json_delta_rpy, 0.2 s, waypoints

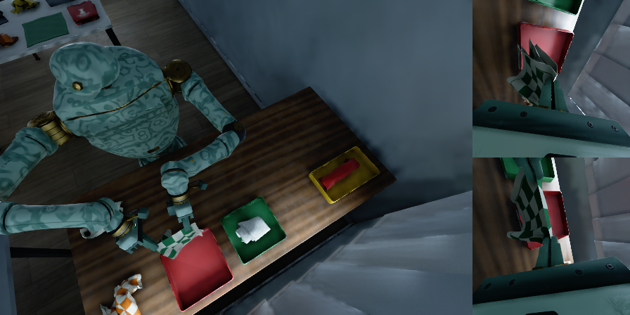R 597 -109 234, 57 26 -78, 81 0 59, 2. L 595 13 236, 57 -25 -78, 81 1 58, 3. Base. Camera 763 118 1005, -37 21 -91, 50 87 0

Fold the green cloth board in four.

{"right": {"position": {"x": 28.4, "y": -1.0, "z": -2.0}, "rotation": {"roll": 0.0, "pitch": -4.2, "yaw": 0.0}, "grip": 0.03}, "left": {"position": {"x": 29.6, "y": 0.8, "z": -2.9}, "rotation": {"roll": 0.1, "pitch": -4.5, "yaw": 0.1}, "grip": 0.04}, "base": {"forward": 0.1, "left": -0.1, "turn_left": 0.0}}
